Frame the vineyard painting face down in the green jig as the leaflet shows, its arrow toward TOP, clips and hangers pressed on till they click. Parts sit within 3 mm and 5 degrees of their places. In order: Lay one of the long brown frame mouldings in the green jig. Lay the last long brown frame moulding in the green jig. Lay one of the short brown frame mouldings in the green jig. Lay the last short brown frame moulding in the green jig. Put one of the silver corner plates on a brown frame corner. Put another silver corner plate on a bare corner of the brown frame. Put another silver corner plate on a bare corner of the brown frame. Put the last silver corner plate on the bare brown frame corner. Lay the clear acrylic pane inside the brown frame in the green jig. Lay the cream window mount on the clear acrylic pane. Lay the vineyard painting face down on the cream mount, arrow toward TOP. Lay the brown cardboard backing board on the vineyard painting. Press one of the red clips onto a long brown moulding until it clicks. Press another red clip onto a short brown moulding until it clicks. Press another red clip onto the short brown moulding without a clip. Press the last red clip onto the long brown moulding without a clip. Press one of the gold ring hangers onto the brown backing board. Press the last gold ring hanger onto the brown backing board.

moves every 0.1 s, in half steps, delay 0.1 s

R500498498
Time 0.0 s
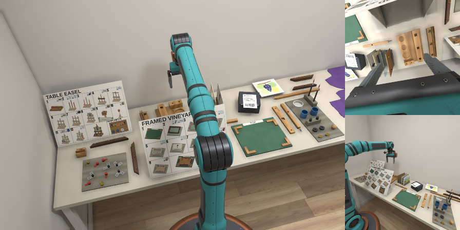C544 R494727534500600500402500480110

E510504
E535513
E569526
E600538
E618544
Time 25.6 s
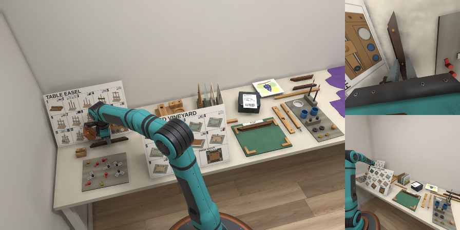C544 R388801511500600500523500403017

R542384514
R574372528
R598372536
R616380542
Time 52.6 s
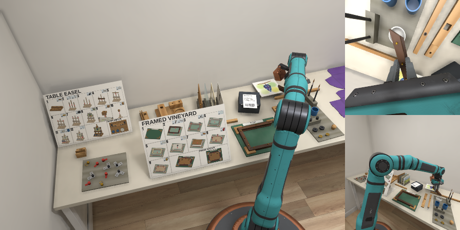C544 R649782573509599510431513428017

R415508339497550503500
R418514337498548503500
R422518336498544503500
R426524336498542503500
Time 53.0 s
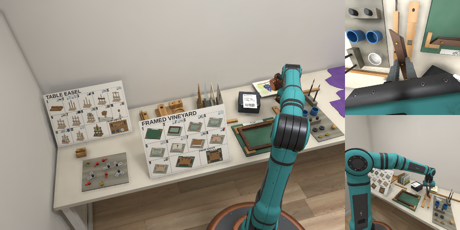C544 R634784545510599506412511454017

R430528339498538504500
R436534349497536503500
R452544385497526501500
R468548425498516501500
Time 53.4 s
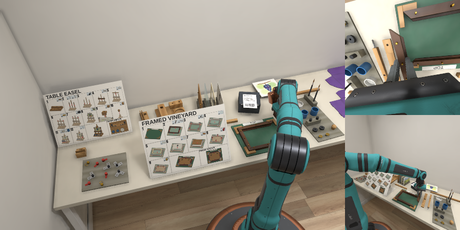C544 R625788523509600504405510471017

R484540465
hold
R497506493500502500500
hold
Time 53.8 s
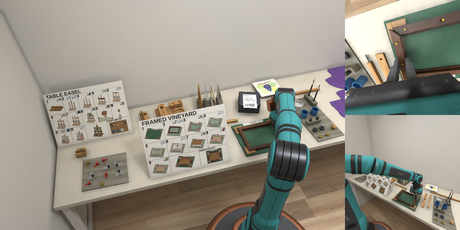C544 R621795514509600502403509477017

hold
hold
R499502496497498503500
R500506492492498506500
R500512492487496505500
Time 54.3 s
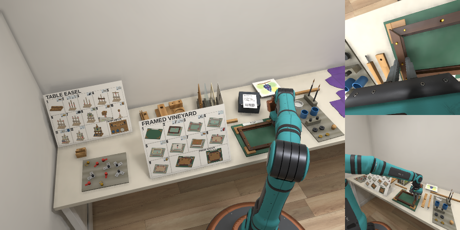C544 R621795514509600502403509478017

R501514494485498501500
R501514502488496499500
R500510508494498499500
R500506508502498500500
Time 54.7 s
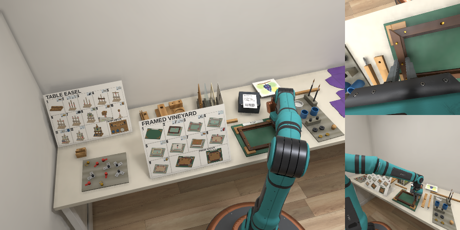C544 R621797513507600495403506476017

R499504506508500502500
R496504501508502502500
R494502499508506502500
R494504499508506502500
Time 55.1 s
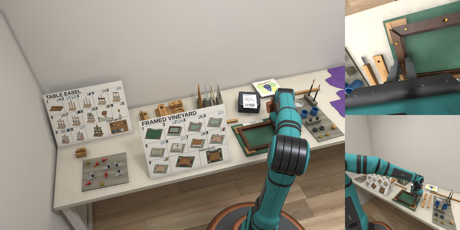C544 R621798514507600497403506476017

R497508497510504502500
R501512496510500502500
R503512497
R503510497504498501500
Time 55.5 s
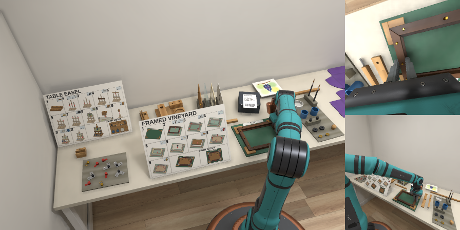C544 R620800514506600501403506478017

hold
hold
hold
R500502498500500498519
